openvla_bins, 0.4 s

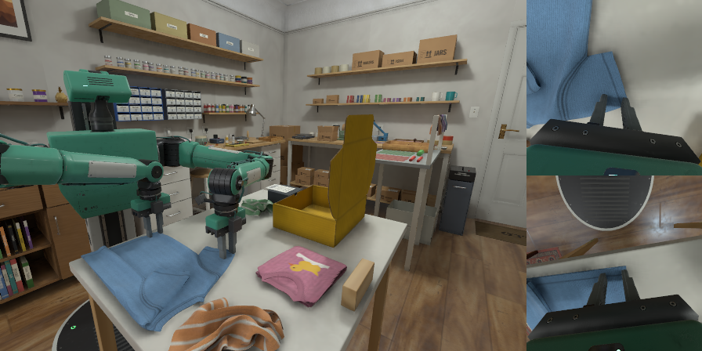R -364 188 830, 0 97 24, 62 -19 76, 27. L -102 218 711, 0 97 25, 63 -19 76, 26. Base. Camera 401, 0 -97 -25

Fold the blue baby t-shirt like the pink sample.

126 129 126 128 128 128 28 126 128 126 128 128 128 28 128 128 128
